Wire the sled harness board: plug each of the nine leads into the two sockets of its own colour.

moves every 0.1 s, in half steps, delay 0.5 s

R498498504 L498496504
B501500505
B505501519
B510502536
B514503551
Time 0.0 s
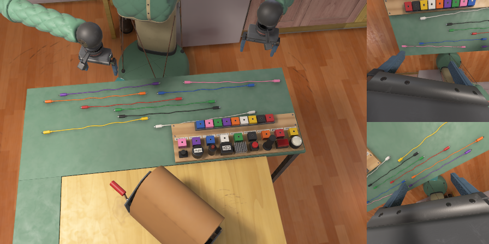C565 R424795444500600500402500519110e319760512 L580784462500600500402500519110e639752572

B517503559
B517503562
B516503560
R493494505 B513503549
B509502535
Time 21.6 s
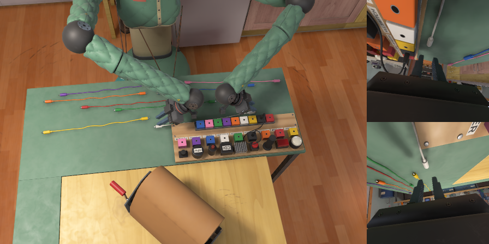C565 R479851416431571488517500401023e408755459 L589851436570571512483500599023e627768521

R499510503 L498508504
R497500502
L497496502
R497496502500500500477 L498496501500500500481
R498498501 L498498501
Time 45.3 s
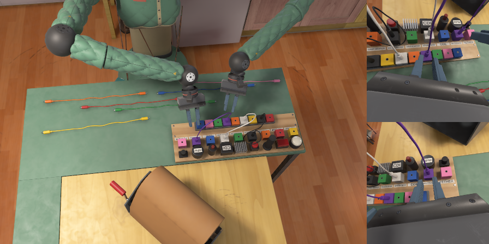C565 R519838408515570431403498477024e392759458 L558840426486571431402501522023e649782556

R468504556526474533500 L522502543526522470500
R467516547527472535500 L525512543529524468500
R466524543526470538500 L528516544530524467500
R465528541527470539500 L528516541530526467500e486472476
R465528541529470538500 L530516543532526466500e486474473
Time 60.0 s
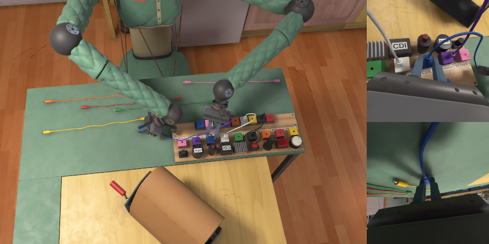C565 R458863412430572501499500400016e397758458 L538851396480569431403497525023e633785525

hold
hold
R499496503500504500500
R501496502500512500500
R504496502498522501500
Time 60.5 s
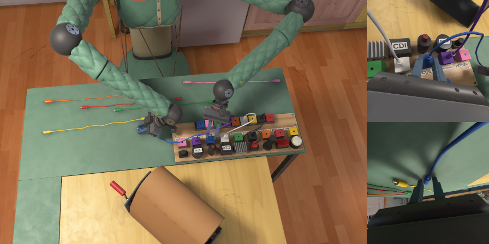C565 R458863411430572501499500400024e397758458 L538851396480569431403497525023e633785525

R507498503499528503500
R507500503501522502500e528528491
R502500503500514500500
R499496503500508500500
hold
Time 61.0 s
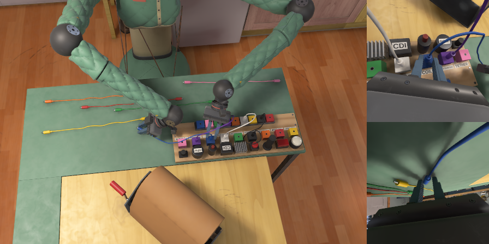C565 R458863412431572505493500400024e397758458 L538851396480569431403497525023e634785525

hold
hold
hold
hold
hold
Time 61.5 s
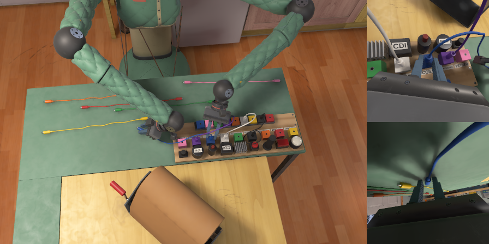C565 R459863412431571516478500403024e399761457 L538851396480569431403497525023e634785525

hold
hold
R498498501500500500477
hold
hold
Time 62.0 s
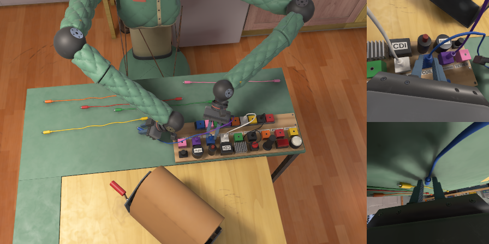C565 R459863412431571516478500403024e399761457 L538851396480569431403497525023e634785525

hold
hold
hold
R497494502 L498494504
R498488504499502498500 L499492506
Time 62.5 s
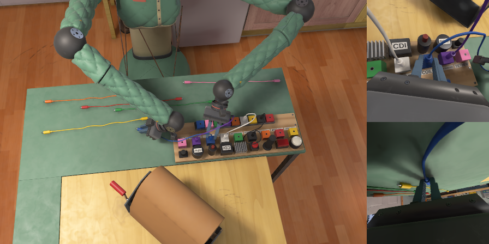C565 R459863412431571516478500403013e400761457 L538851396480569431403497525023e634785525

R502480503497502495500 L500488510
R506472505495502493500 L501486512
R514466510492506488500 L501482516
R522464511489508484500 L503482518
R529462514485510479500e487484506 L503480518
R536460517482514474500e483482507 L501480519
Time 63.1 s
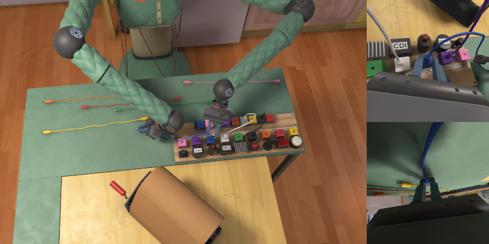C565 R460862412432571516477500403013e399761457 L538850397480569431403497525023e634785525

R544460518477516467500e474482508 L502478520
R551464521475518464500 L504478519
R555468520473518461500 L503482518
R559472518472520459500 L500486514
R561474514470520457500e473494507 L500488510
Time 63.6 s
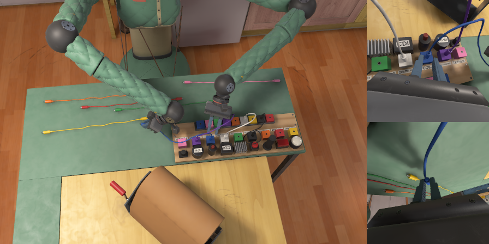C565 R466853414444582512470494405013e394755459 L539846401480569430403498525023e636784528

R563472514470520457500e477490509 L501488509
R565472513470520457500e480494506 L501490509
R566470511470520457500e485498503 L501490509
R564470504469520456500e492496503
R563472500469520458500 L496494505
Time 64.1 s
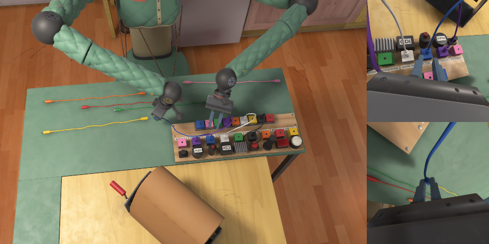C565 R481845419476597497450485415013e383748463 L540842405480569431403497525023e638783532

R569478498470520460500
R571484494473518461500
R569496491476514465500e533520484 L499496503
R565504489478512469500e542528480
R558514489482512474500e543538475
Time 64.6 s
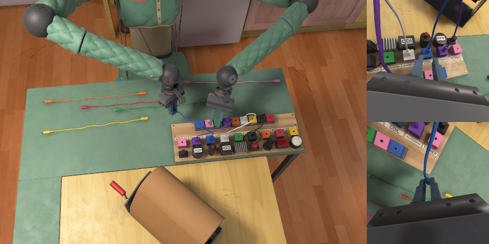C565 R498838421511595471430486430013e377743466 L541840406480569431403497525023e639782534

R551518489485510479500e539546473
R539520490488506486500e536546475
R530524491490504490500e536546478
R520520494495504493500
R512516496498502497500
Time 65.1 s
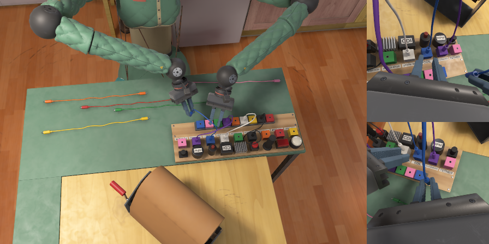C565 R517837418532579448417497444013e382743465 L541840407480569431403497525023e639782534

R504506499
R500502500499500498500
R498500501
hold
hold
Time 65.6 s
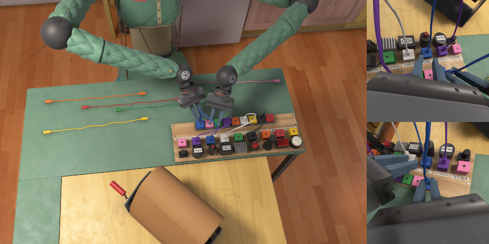C565 R526843415537571440414501448013e390752460 L541840407480569431403497525023e639782534

R497496502
R497498502
R498504501
R498512501
R498514501
R498514501
R498516501e514516493
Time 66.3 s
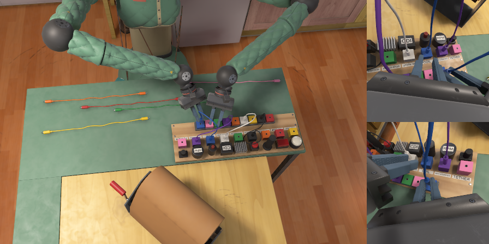C565 R527845415538570440414501448013e391754460 L541840407480569431403497525023e639782534

R498520501
R498526501
R497528499
R497528499
R497518499
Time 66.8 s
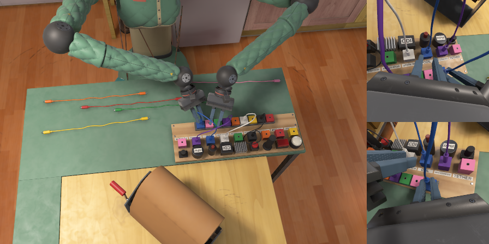C565 R527848415538570440414501448013e391757459 L541840407480569431403497525023e639782534

R497512499
R498506501
R497500502
R497496502
R497494502
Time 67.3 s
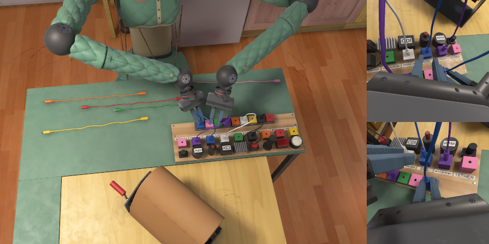C565 R527850415538569438415501448013e391759458 L540840407480569431403498525023e639782534

hold
hold
hold
R497494502500500500510
hold
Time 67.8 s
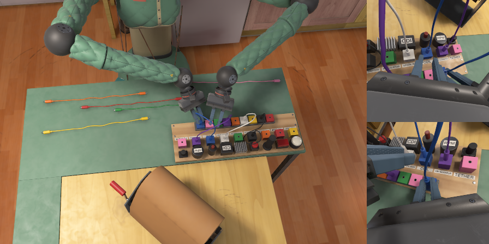C565 R527850415538570439414501448013e391758458 L541841406480569431403497525023e639782534

hold
hold
hold
hold
hold
R496496505 L498494504
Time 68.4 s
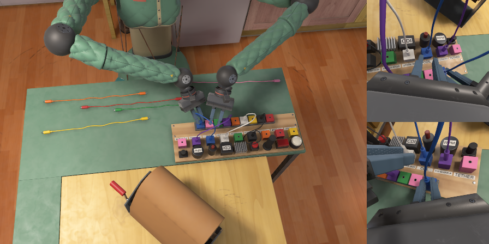C565 R527850415538570440415501448021e391758458 L541840407480569431403497525023e639782534

R496490508e507500500 L498490508
R493480515e505492504 L503482518
R490472521e501488504 L504472527
R485462525501500502500e493480507 L506464537501502497500
R479456529503498505500e489470512 L507460546502504496500
R471456535504494509500e485464517 L509460552507506493500
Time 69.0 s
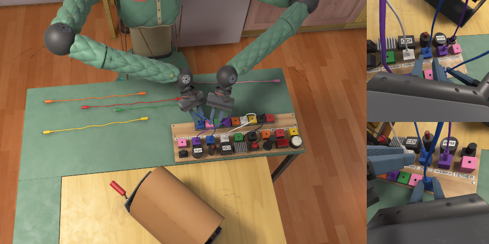C565 R527850415538570440414501448023e391758458 L541840407480569431403497525023e639782534

R460456537507492514500e480458521 L509462555511508488500
R449464535509488520500e475456524 L504468555515512483500
R441472531512486524500e475458524 L500480553517516479500
R432484528515482529500e474466523 L500492549523520474500
R425494522518480534500 L500502542526522470500
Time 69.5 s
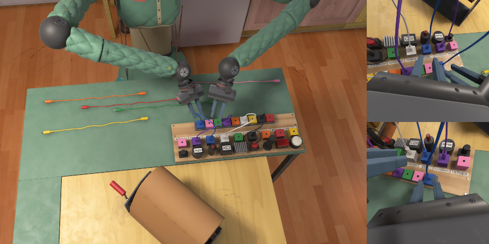C565 R524843420537571441415501448023e388751461 L542833414480570431404499527023e642780541

R418508518519478538500 L495516535528524466500e474466462
R414514516521476541500 L494524531529524465500
R410518514521476541500 L495526528531526464500
R407518513521476544500e489506498 L495530528533526463500
R406518512521476544500e496504498 L495530528532526461500
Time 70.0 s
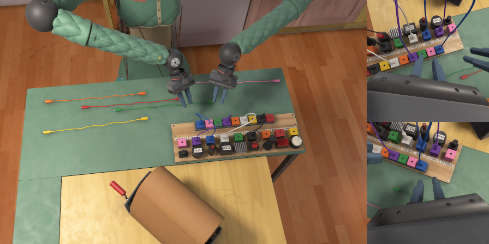C565 R510834429529583452423490437023e379737469 L544827428485582444409510539023e643773546

R409516512521476544500e502506496 L497528527530526462500
R408516510521476544500e503510493 L495526525530526462500
R408516510520476542500e507508493 L494524523531526464500
R406518512521474544500e512506492 L495524525531526464500
R408518510521474544500e516508491 L497524524530526462500
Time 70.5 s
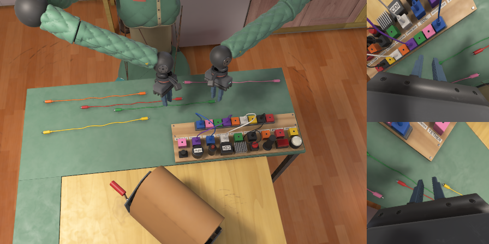C565 R487839433504596472445479420023e371735472 L544834436504595470426523564023e635764536

R409518509520476542500e510520486 L497522524530526462500
R411518508518478541500e496542476 L496522522529526465500
R417518506517478539500e498542477 L496520519526522467500
R429516506517480535500e510526483 L496518515524520471500
R441512507512484528500e516514489 L497512514520518476500
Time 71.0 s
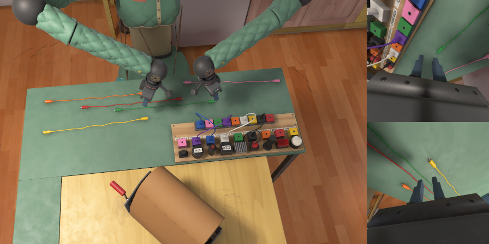C565 R463844436470595488474479406023e370734473 L543842443532594493453522586023e622757521

R452508504510486525500e515510490 L497508514515514480500
R463504503507490517500e516510491 L498506511511510485500
R473504504506494513500 L497504507509508489500
R482502503503496508500 L496502505505504494500
R491502501501498504500 L498500504502502496500
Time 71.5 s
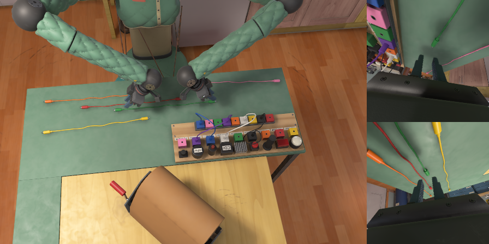C565 R441849437441581494500492400023e369739470 L542849448560580505479509597023e607752507

R497498502
hold
hold
hold
hold
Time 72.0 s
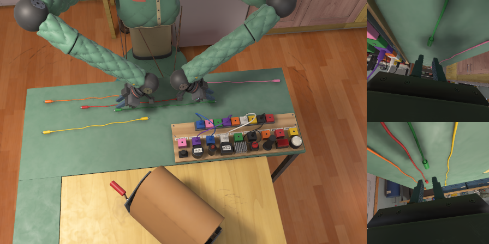C565 R432851438430571493509500400023e371739470 L542851450570571507489501599023e600751501

hold
R498500501
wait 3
R500508500500498500496 L498508501
R500522500502496499500 L499522498
R499540498 L499540498501502502500e487526477
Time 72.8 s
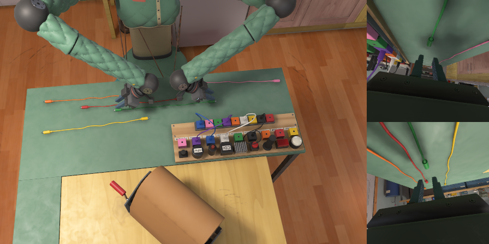C565 R432851438430571493509500400023e371739470 L542851450571570507489501599023e600751501

R498548497500498500500 L499548498
R497540499 L498540501
R498524501 L499524503
R499510503 L498510504
hold
hold
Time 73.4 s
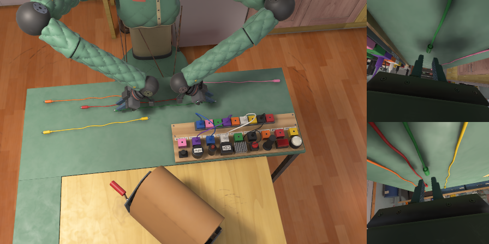C565 R432858437430571493511501401019e371742468 L542857449570571507490500600023e599754499

R498498501500500500481 L498496501500500500477
hold
hold
hold
hold
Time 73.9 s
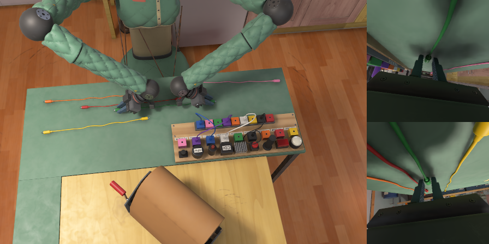C565 R432863437430571492512500401019e373746466 L542863449570571507490500600023e599757497

hold
R499494503 L498494501
R499488503499500498500 L498488501
R507476503498502497500e506494501 L498476501498498501500
R514464503497504495500e505488504 L500464500495496503500
R528452505496506491500e505486507 L503452498493492507500
R539444504494508487500 L505442497490490510500
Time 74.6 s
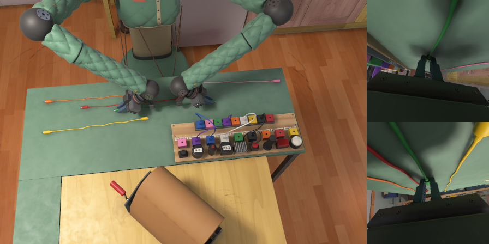C565 R432863437430571492512501401013e373747466 L542863449570571507490500600013e599757497

R554434504490512482500 L508432494485486513500
R567424502487516477500 L514424493481482518500e542482546
R582418502483520473500 L518420490477478523500e551484557
R593420504482522466500 L521418488471476525500e554492560
R604424503479524463500e519482506 L524422486469474529500e556502563
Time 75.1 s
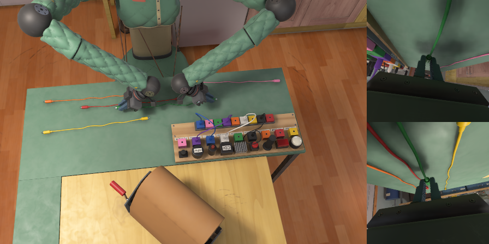C565 R436856437432573492509498400013e373742468 L543856449568573507487502599013e601754501

R609430503478524462500e527486503 L526430485467472530500e556510563
R616436500477526460500e530490501 L528436481466468531500e559516564
R616444500478528457500e532492497 L528444481467468533500e554524560
R616452500478528457500e538494495 L528450481465470534500
R616458500476528458500e543498495 L528458481464470532500
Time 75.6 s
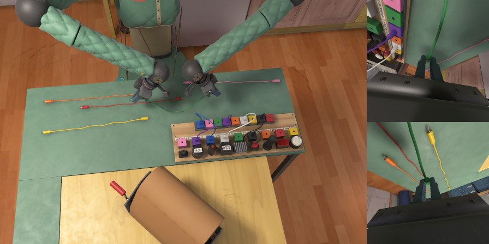C565 R456837438449586491492485402013e373734472 L547836446552585502468517593013e615749516

R621464499475528457500e551498494 L531464478464468532500
R620472497475528457500e556498493 L531470478465468534500
R619482496475528457500e563500493 L531482474463468535500
R616492492475526457500e569506491 L530494470464468532500
R606506485476526458500e571510490 L526506460466470531500
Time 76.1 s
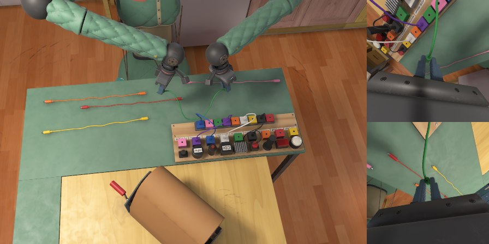C565 R486821437479596481460474412013e380728474 L555821441527595485437529572013e631752536

R596520477478524462500e576518486 L522518451467472530500
R584536471481522465500e575528482 L518534441469474526500
R571546465481520469500 L513544435474478523500
R553556461483516473500 L507554429478482520500
R541562462487514477500 L504562429480484516500
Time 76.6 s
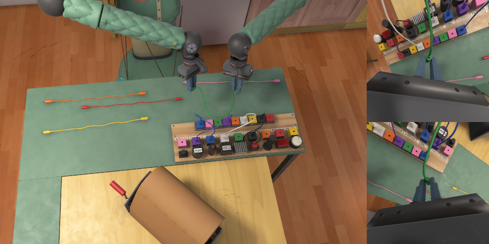C565 R519815436508592461430478432013e395725475 L564815434506591459412524540013e643764552

R527566462489512484500e548560471 L499564432485486513500e486528451
R518562466491508487500e541556474 L498560441490490510500e483522451
R509552474493504490500e529552475 L495552455492494506500e484520453
R504542481495504493500e523548477 L495542465493496505500
R501530487e520540484 L496530476
